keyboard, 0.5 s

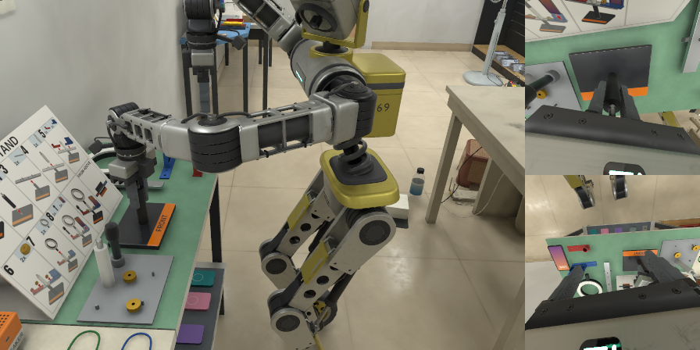R -131 379 977, 0 100 0, 12 0 -99, 110. L -286 590 855, 0 100 0, 38 0 92, 24. Base. Camera 1472, 1 52 86, 100 -1 0

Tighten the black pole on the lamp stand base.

L> d5 r9 w13 x24
